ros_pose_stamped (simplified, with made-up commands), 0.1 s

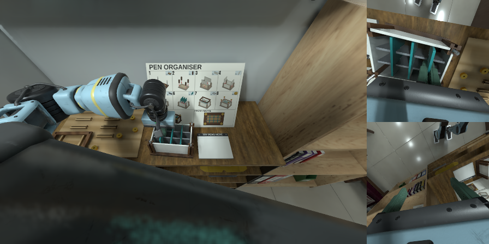R 290 -321 359, 0 0 -100, 0 100 0, 110. L 389 174 87, 0 0 -100, -18 98 0, 4. Base. Head 15 53. Camera 141 19 542, 58 15 -80, 26 -97 0
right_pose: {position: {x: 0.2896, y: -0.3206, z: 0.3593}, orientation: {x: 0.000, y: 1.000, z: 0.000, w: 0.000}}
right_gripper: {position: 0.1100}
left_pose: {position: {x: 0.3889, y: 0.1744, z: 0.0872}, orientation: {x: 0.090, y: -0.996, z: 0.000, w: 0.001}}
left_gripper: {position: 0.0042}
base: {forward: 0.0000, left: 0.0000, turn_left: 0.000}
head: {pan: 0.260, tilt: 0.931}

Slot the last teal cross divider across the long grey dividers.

right_pose: {position: {x: 0.2897, y: -0.3205, z: 0.3593}, orientation: {x: 0.000, y: 1.000, z: 0.000, w: 0.000}}
left_pose: {position: {x: 0.3891, y: 0.1734, z: 0.0732}, orientation: {x: 0.090, y: -0.996, z: 0.000, w: 0.000}}
left_gripper: {position: 0.0002}
base: {forward: 0.0000, left: 0.0001, turn_left: 0.000}
